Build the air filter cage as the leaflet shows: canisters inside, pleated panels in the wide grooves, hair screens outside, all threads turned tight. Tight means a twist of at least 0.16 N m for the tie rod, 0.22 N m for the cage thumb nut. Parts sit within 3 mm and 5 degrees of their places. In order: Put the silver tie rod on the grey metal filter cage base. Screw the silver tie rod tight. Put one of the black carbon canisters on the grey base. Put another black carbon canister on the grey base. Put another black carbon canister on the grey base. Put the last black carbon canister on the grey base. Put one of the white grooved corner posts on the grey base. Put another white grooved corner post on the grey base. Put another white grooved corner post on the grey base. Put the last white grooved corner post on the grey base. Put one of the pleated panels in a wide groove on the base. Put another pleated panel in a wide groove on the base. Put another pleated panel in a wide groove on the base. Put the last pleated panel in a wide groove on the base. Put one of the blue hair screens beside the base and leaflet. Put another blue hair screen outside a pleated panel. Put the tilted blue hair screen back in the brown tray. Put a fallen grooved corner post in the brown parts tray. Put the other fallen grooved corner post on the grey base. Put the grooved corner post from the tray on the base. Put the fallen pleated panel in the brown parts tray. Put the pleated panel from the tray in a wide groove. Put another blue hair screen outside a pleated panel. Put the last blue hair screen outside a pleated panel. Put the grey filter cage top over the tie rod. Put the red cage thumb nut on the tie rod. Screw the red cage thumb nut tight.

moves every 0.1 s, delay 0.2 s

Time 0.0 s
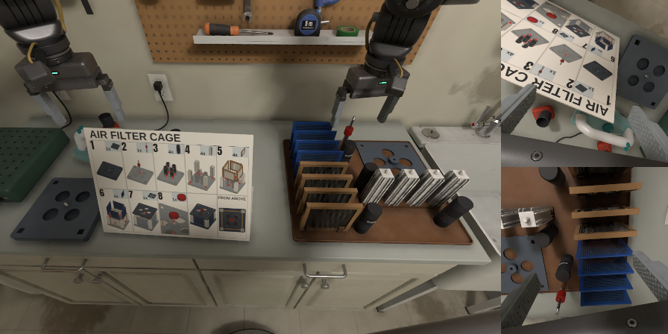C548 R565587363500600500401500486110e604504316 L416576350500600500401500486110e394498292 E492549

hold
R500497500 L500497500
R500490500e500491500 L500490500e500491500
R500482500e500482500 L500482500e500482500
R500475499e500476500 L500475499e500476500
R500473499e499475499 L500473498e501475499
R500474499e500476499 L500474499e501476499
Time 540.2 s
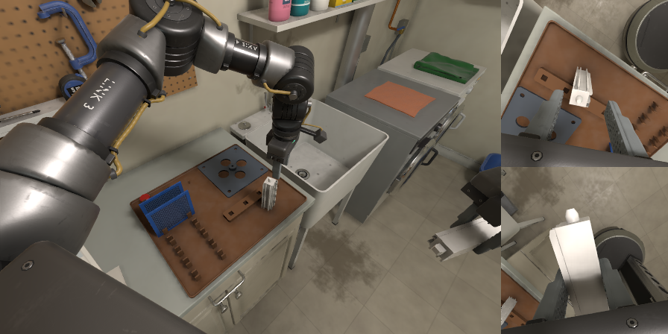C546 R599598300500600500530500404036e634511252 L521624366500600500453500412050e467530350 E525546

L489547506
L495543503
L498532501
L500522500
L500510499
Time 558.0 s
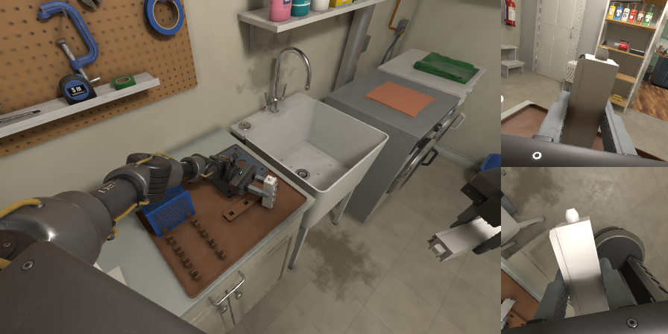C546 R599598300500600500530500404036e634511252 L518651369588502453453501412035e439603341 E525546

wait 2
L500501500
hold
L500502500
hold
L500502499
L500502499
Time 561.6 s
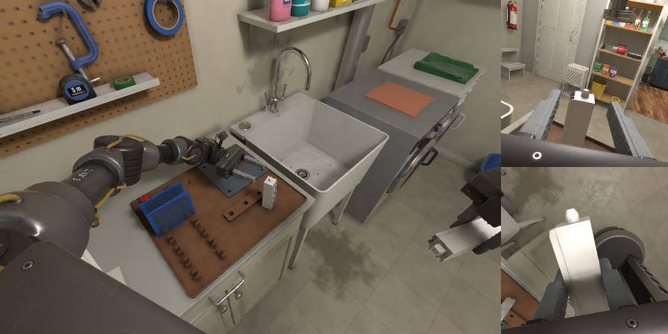C546 R599598300500600500530500404036e634511252 L508631375588502453453500412056e421588346 E525546

L512488494507500513500
L512495494511500520500
L511498494513501524500
L510499493513501526500
L510499494514500526500e513452510
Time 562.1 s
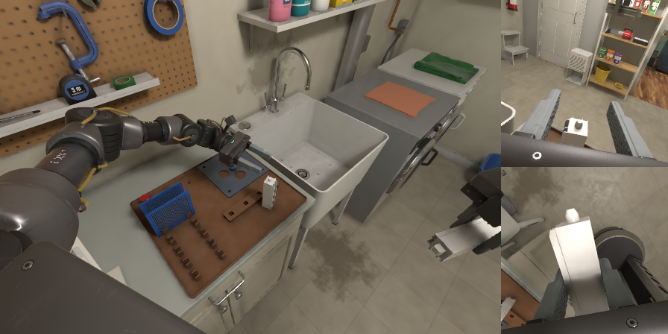C546 R599598300500600500530500404036e634511252 L513623372585526455453500412056e418569351 E525546

L510499494514500526500e519455507
L509500494514500525500e524458506
L509498495514500525500e531457505
L508497495513500526500e539460503
L509496496513501526500e546461501
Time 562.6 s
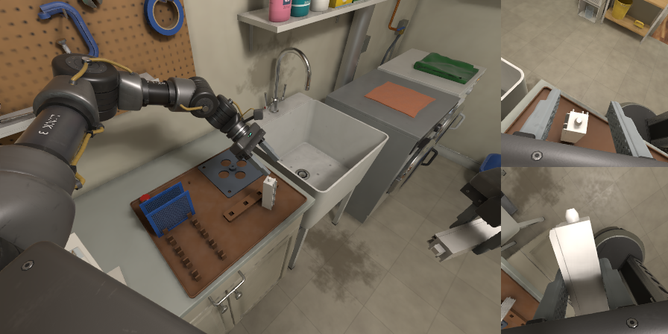C546 R599598300500600500530500404036e634511252 L518623369564570466453500412056e428546354 E525546

L508497496514501526500e552463497
L508496496514500525500e557465493
L506496496513500525500
L504496497513500524500
L503496499511500520500
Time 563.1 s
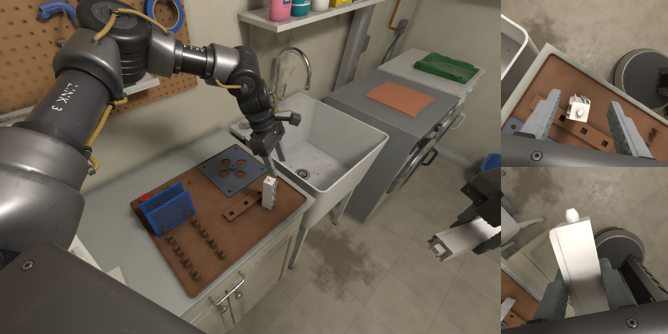C546 R599598300500600500530500404036e634511252 L522621367526596486453500412056e453528352 E525546

L502497499507500514500
L501499499504500508500
hold
L499500500500500500500
hold
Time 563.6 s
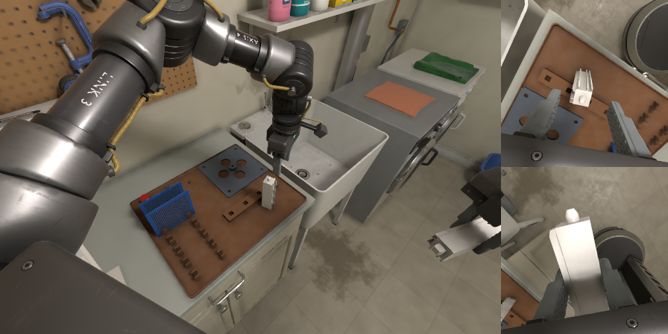C546 R599598300500600500530500404036e634511252 L523620367500600501453500412056e470523347 E525546

L500500499500500500494
L498507500500500500500
L494519502
L489534506e493527510
L485548508499501499500e490540513
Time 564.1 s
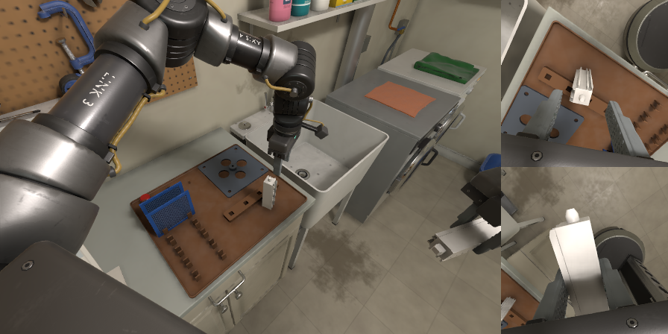C546 R599598300500600500530500404036e634511252 L522622367500600500453500412050e469525348 E525546

L486555508
L491555505
L496545502e501537504
L500531499501500500474e501529502
L500517499e499519501
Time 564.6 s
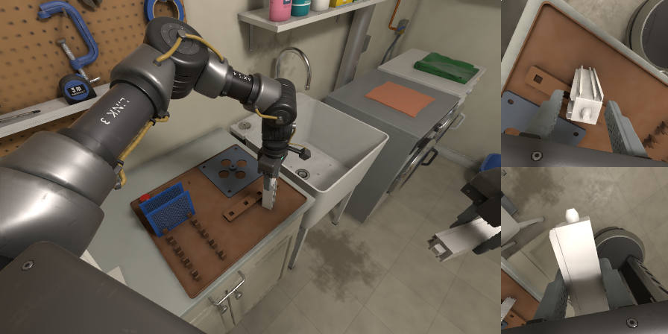C546 R599598299500600500530500404036e634511252 L517647370500600499452499412050e468545352 E525546

Le499508501
hold
hold
hold
hold
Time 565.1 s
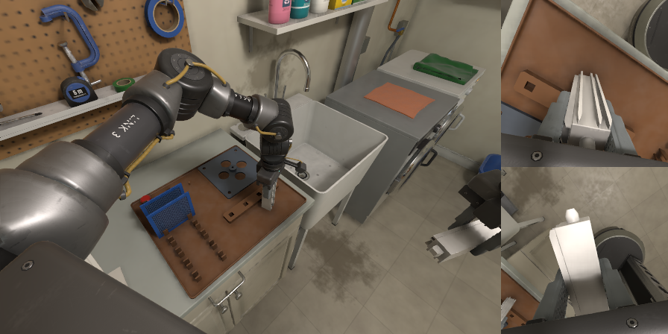C546 R599600300500600500530500404035e634512253 L517655370501600500452500412036e467552353 E525546

L500500500
L500490500
L500477500
L500459500
L500447499
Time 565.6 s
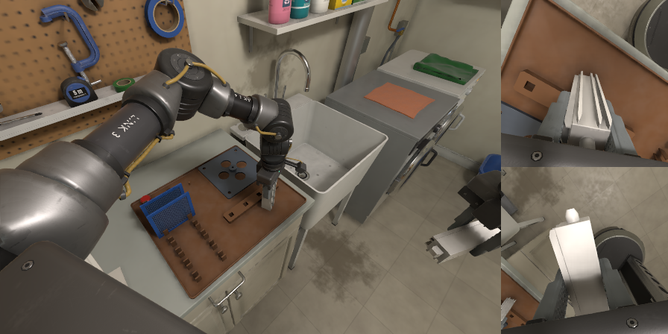C546 R599600300500600500530500404036e634512253 L517652370501600500452500412036e466549353 E525546

L500440499
L500438499
L500437500
L499438500499498501500
L496438500499491501500
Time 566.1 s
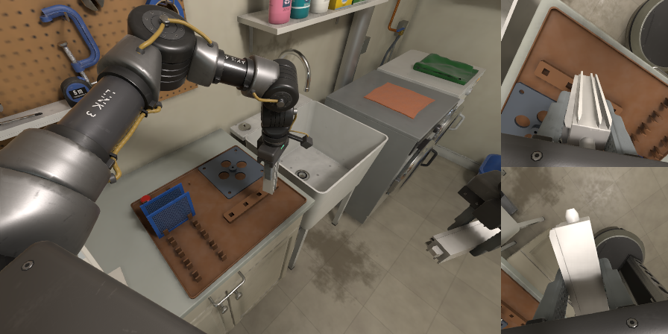C546 R599600300500600500530500404036e634512253 L517624370501600500452501412036e462529351 E525546

L491439499500484500500e490455485
L481442498500476500500e482454484
L470446498500471500500e473458484
L458456497499469501500e462467486
L449467498499469501500e455474487
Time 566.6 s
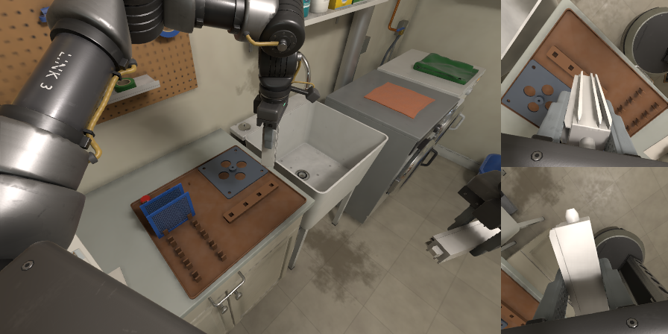C546 R599600300500600500530500404036e634512253 L511594370500600500476500403036e453508344 E525546

L442479498500469500500e447484490
L439489497500469500500e445489489
L437495497499469501500e445494488
L438498496499469501500e448500488
L442500496500469501500e449506489
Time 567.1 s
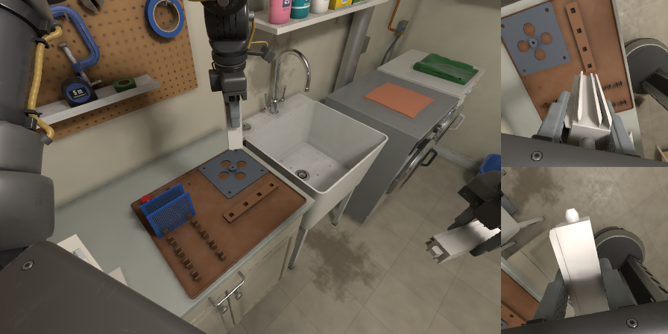C546 R599600300500600500530500404036e634512253 L484581368501600500531500405036e427499338 E525546

L447500497500470501500e453508488
L458500498500476500500e465507490
L472500498499483500500
L486500499500491501500
L497499500500497501500
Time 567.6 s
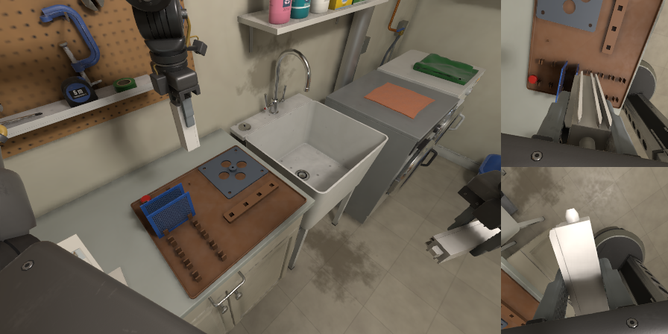C546 R599600300500600500530500404036e635512253 L458581367501600499572499431036e406503333 E525546

L501499500
hold
hold
B500500502
B500500506
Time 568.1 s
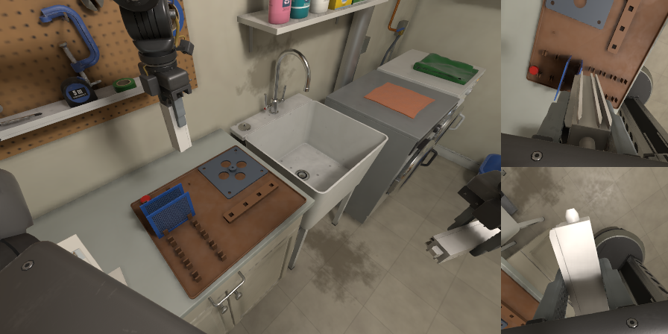C546 R599600300500600500530500404036e634512253 L456581367500600499576500434036e405503333 E525546

B500500513
B500500521
L499500500 B500500528
R498499501 B500500535
B500500541
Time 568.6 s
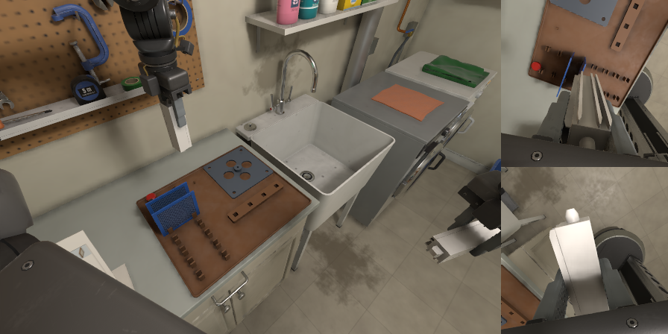C546 R599600300500600500530500404036e633512255 L456581367500600499575500434036e404503332 E525546

B500500547
L499500499 B500500554
B500500558
B500500564
L498499500 B500500567
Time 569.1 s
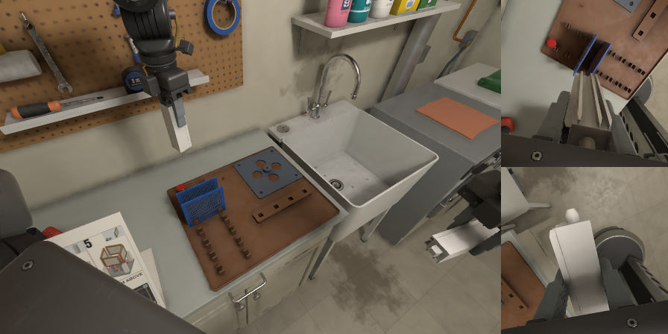C546 R599600300500600500530500404036e633512256 L456581366500600499575500434036e402503330 E525546

R499500500 B500500572
L499500500500499500500 B500500574
L500500499 B500500578
B500500580
L499499499 B500500582
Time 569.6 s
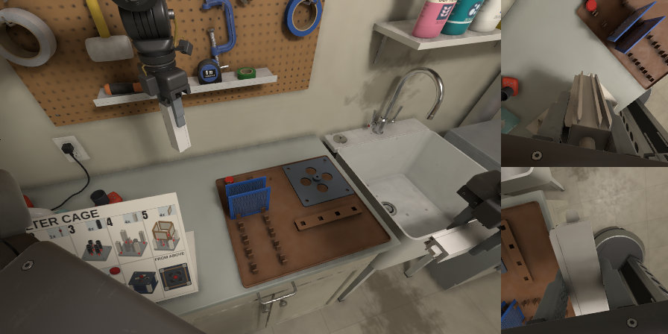C546 R599600300500600500530500404036e633512257 L455581367500600499576500435036e402503330 E525546

B500500584
R499499500 B500500585
B500500583
B500500583
B500500582
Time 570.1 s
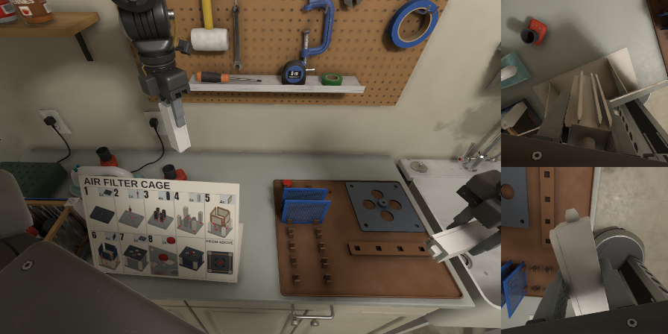C546 R599600300500600500530500404036e633512257 L455581366500600499576499435036e402503329 E525546

B500500580
B500500576
B500500573
B500500570
L501499499 B500500566
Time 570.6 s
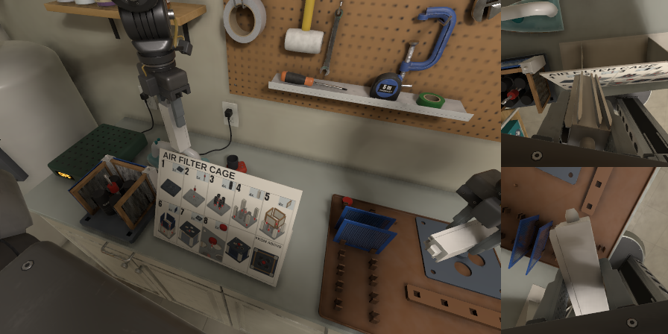C546 R599600300500600500530500404036e633512257 L455581366500600499576499435036e402503330 E525546

R501499498 B500500561
B500500556
B500500550
B500500545
L501500500 B500500538
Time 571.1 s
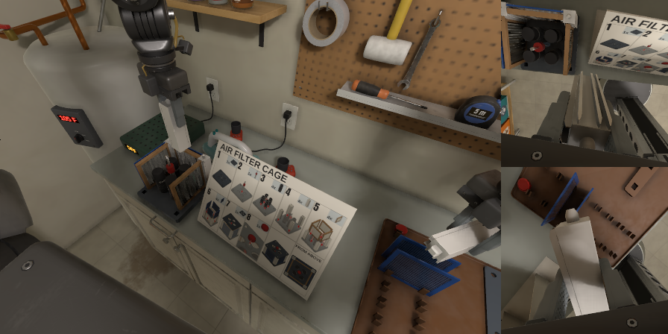C546 R599600300500600500530500404036e634512255 L456581366500600499576499435036e403503331 E525546

B500500531
R501500499 B500500525
L502499499 B500500518
R502500498 L502499499500501500500 B500500511
R501500499
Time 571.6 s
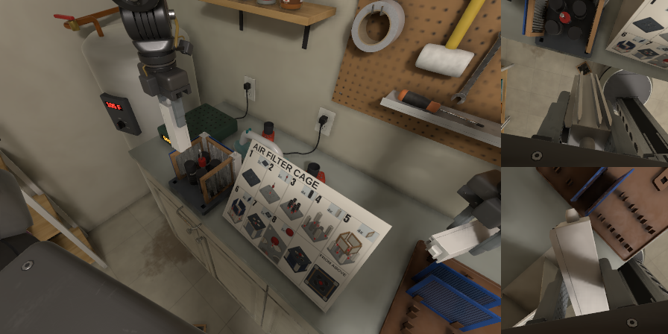C546 R599600300500600500530500404036e634512254 L456581367500600499576499435036e405503332 E525546

hold
hold
hold
hold
Re499503498 L500502499e501505498
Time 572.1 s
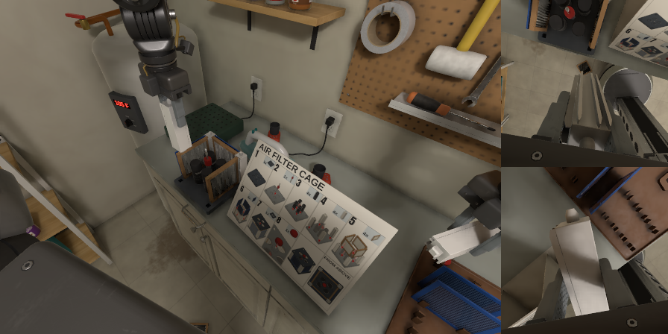C546 R599600300500600500530500404036e634512253 L456581367500600499575499434036e405503333 E525546

L504512497500501500500
L508524494500502500500
L512537492501503500500
L514546490501503500500
L512541491500503500500
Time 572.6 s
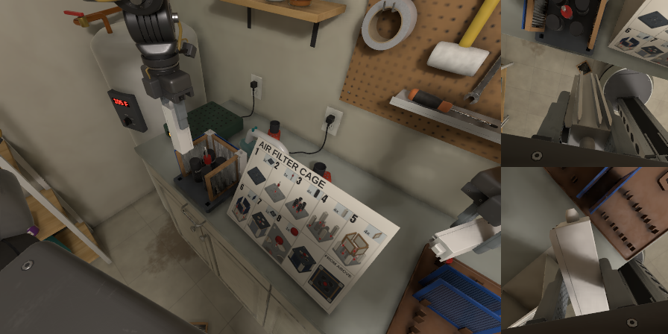C546 R599598300500600500530500404036e634511252 L458586365500600499574500433036e407506336 E525546

L509529494500502499500
L505514496
L502504498
L500500499500501500500
hold
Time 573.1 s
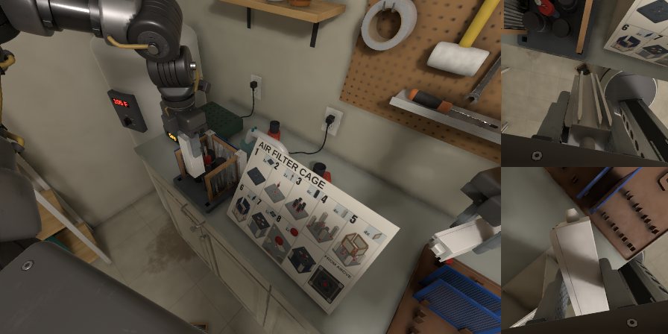C546 R599598300500600500530500404036e634511252 L463601362500600500572500430036e408513340 E525546

hold
L499506510500499500500e505500502
L499514519
L499523522
L499528519e507522512
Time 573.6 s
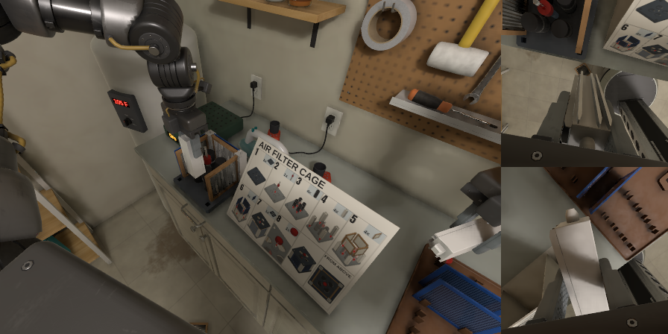C546 R599598300500600500530500404036e634511252 L463603364500600500572500430036e410514341 E525546

L499525511e502523510
L499518503e500517506
L499508499e500509503
hold
L500499499
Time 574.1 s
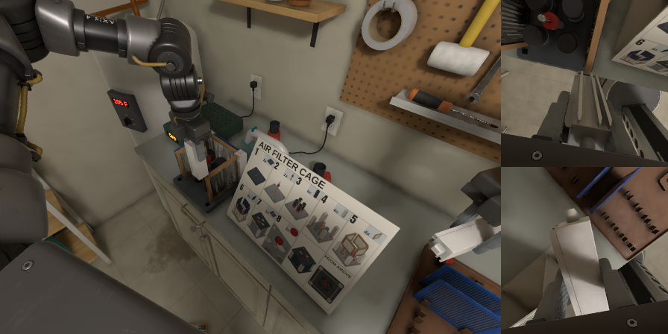C546 R599598300500600500530500404036e634511252 L462614370500600500572500430036e412522345 E525546

hold
hold
L501501499
L501503498
L501504497
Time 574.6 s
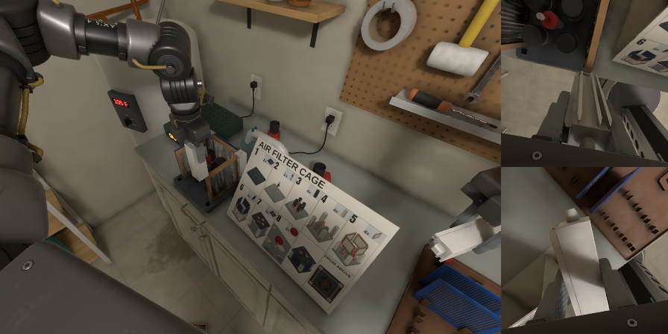C546 R599598300500600500530500404036e634511252 L462615371500600500572500430036e411522345 E525546

L501504498
L501505499
L500505500
L500505500
L500505500
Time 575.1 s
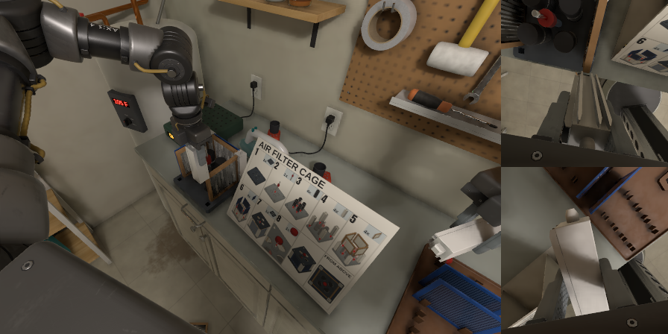C546 R599598300500600500530500404036e634511252 L463617370500600500572500430036e412524346 E525546

L500505500
L500505500
L500505500
L500505500
L500505500
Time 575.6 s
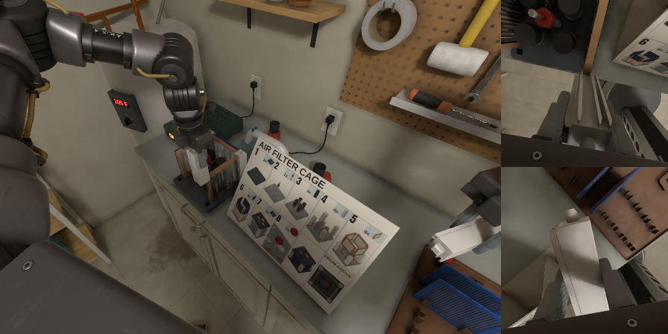C546 R599598300500600500530500404036e634511252 L463620370500600500572500430036e412526347 E525546

hold
hold
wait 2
L500501499
L500509499
L500517499e501518505
